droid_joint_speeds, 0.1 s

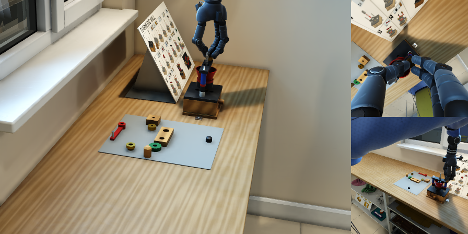R joints 119 43 -128 103 -69 16 -85, 771 -327 196, -1 0 -100, -63 -78 0, 2, tips 0 -10 173, 15 14 177, -15 15 177. Torso joints 642. Base. Camera 261 1483 814, 29 -86 -42, -94 -35 6

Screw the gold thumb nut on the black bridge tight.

[-0.03, 0.00, 0.00, -0.01, 0.02, -0.02, -0.01, 1.00, 0.000, 0.000, 0.000, 0.000, -0.009, 0.000, 0.000, 0.000, 0.000, -0.001, 0.000, 0.000, 0.00]
